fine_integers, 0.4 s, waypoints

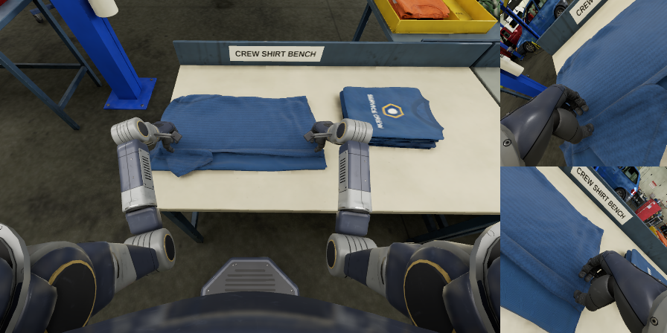R 560 -240 41, 0 1 -100, 100 9 0, 25, tips 15 26 124, 21 67 125, 4 67 125, -12 67 122, -28 69 109. L 558 282 41, -1 0 -100, -100 8 1, 25, tips 15 -27 124, 21 -67 125, 4 -67 125, -12 -67 122, -27 -69 110. Base. Head 0 60. Camera 100 0 685, 50 0 -87, 0 -100 0
55975,-24012,4075,-21164,-23118,-60,2549,1510,2647,12396,2097,6703,12527,381,6690,12486,-1248,6699,12207,-2779,6938,10912,55831,28203,4091,21282,-23053,-98,2526,1537,-2671,12436,2103,-6711,12548,407,-6684,12507,-1249,-6710,12170,-2733,-6923,10950,0,0,0,-10,10503

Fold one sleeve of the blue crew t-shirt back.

58391,-24020,6482,-21184,-23134,-66,2531,1510,2659,12396,2093,6698,12528,374,6756,12480,-1290,6618,12192,-2780,6890,10942,58309,28241,6486,21324,-23088,-11,2543,1545,-2638,12488,2105,-6708,12570,399,-6749,12529,-1271,-6701,12140,-2728,-6942,10951,0,11,-1,-10,10493
